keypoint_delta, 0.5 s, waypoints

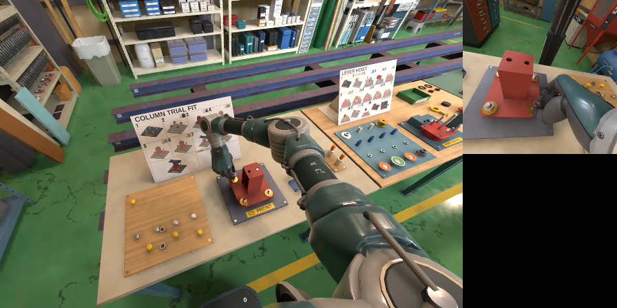R 7 609 415, 34 94 0, 1 0 -100, 7, tips 16 31 124, 15 62 125, 6 44 67, -10 41 59, -22 41 54. Base. Head -20 49. Camera 1557, 0 76 65, 100 0 0

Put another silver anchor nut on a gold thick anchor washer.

R501512498499501496499501510t500503499i500496499m500500500r500500500l501500499 B500500500
